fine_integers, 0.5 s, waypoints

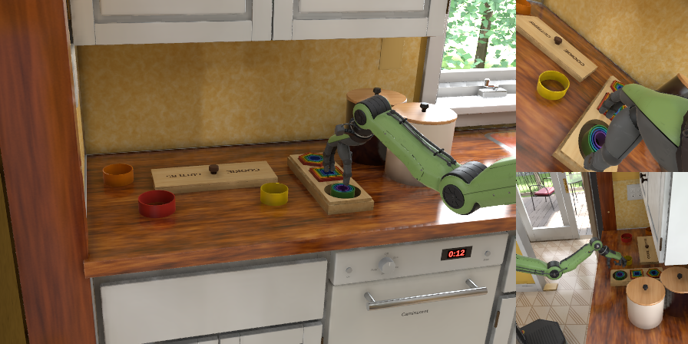R 703 -344 95, 1 0 -100, 89 -45 1, 73, tips 15 3 124, 24 91 125, 6 91 125, -10 40 66. Base. Camera -95 880 710, 61 -69 -39, -75 -67 2
70339,-34424,9459,26712,16459,105,7324,1550,257,12430,2393,9096,12543,625,9065,12530,-986,4035,6554,0,0,0

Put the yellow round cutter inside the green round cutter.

70850,-34321,9045,26740,16479,5,7324,1552,283,12432,2390,9116,12541,620,9076,12533,-988,4034,6564,9833,481,972
